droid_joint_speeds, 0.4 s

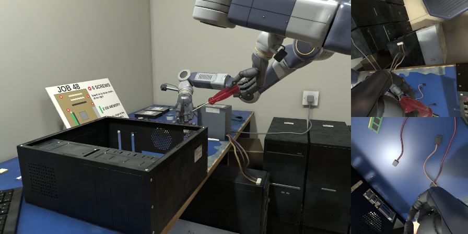R joints 44 60 -33 37 70 -110 72, 541 -322 137, -3 99 -15, 0 -15 -99, 0, tips 17 37 106, 19 54 108, 6 44 67, -10 42 60, -22 41 55. L joints -17 106 -91 102 73 -78 -43, 327 -174 283, 86 -11 -51, 49 47 73, 22, tips 15 -30 124, 21 -65 124, 3 -68 125, -12 -58 120, -28 -65 109. Torso joints 663. Base. Camera 341 743 411, 19 -95 -24, -98 -19 -2

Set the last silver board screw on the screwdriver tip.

[0.22, 0.03, -0.47, 0.13, 0.59, -0.23, 0.98, 1.00, 0.000, 0.000, 0.000, 0.002, -0.003, 0.000, 0.000, 0.000, 0.000, 0.000, 0.000, 0.000, 0.000, 0.000, 0.000, -0.38, -0.17, -0.24, -0.54, -0.05, 0.28, -0.90, 0.93, 0.000, 0.000, 0.000, 0.000, 0.000, 0.000, 0.000, 0.000, 0.000, 0.000, 0.000, 0.000, 0.000, 0.000, 0.000, -0.001, 0.000, 0.000, 0.000]
